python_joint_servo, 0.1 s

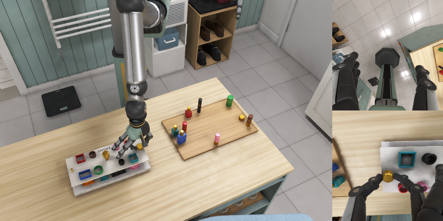R joints 6 137 -88 105 -9 31 -125, 81 -712 88, 0 0 -100, -85 -52 0, 21, tips 0 -19 146, 23 101 130, 0 20 148, -23 104 128. L joints 143 10 -118 97 -67 50 -96, 484 29 315, 0 0 -100, 0 -100 0, 126, tips 0 76 145, 23 -74 147, 0 -74 147, -23 -74 147. Torso joints 725. Base. Camera 256 -1425 1122, -6 66 -75, 100 10 0
right.servo_j([0.113, 2.383, -1.535, 1.834, -0.158, 0.547, -2.173])
right.gripper.move(0.021)
right.move_thumb(0.000, -0.019, 0.146)
right.move_index(0.023, 0.101, 0.130)
right.move_middle(0.000, 0.020, 0.148)
right.move_ring(-0.023, 0.104, 0.128)
left.servo_j([2.495, 0.176, -2.065, 1.692, -1.166, 0.864, -1.678])
left.gripper.move(0.126)
left.move_thumb(0.000, 0.076, 0.145)
left.move_index(0.023, -0.074, 0.147)
left.move_middle(0.000, -0.074, 0.147)
left.move_ring(-0.023, -0.074, 0.147)
torso.move(0.725)
base.move(0.000, 0.000, 0.000)

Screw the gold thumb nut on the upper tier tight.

right.servo_j([0.208, 2.379, -1.532, 1.827, -0.271, 0.543, -1.757])
right.gripper.move(0.007)
right.move_thumb(0.000, -0.011, 0.143)
right.move_middle(0.000, 0.015, 0.147)
left.servo_j([2.495, 0.177, -2.064, 1.693, -1.166, 0.863, -1.678])
